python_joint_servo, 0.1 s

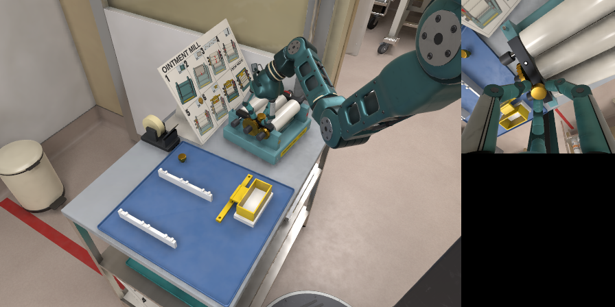R joints 9 26 79 41 -86 116, 560 7 158, 4 8 -100, -52 -85 -8, 28, tips 0 -22 151, 20 11 151, -20 11 152. Torso joints 829. Base. Camera -151 412 825, 64 -27 -72, -39 -92 0
arm.servo_j([0.160, 0.445, 1.378, 0.717, -1.497, 2.025])
arm.gripper.move(0.028)
arm.move_thumb(0.000, -0.022, 0.151)
arm.move_index(0.020, 0.011, 0.151)
arm.move_middle(-0.020, 0.011, 0.152)
torso.move(0.829)
base.move(0.000, 0.000, 0.000)

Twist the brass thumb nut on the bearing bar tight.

arm.servo_j([0.171, 0.558, 1.187, 0.791, -1.744, 1.593])
arm.gripper.move(0.027)
arm.move_thumb(0.000, -0.021, 0.152)
arm.move_index(0.020, 0.011, 0.152)
arm.move_middle(-0.018, 0.010, 0.152)
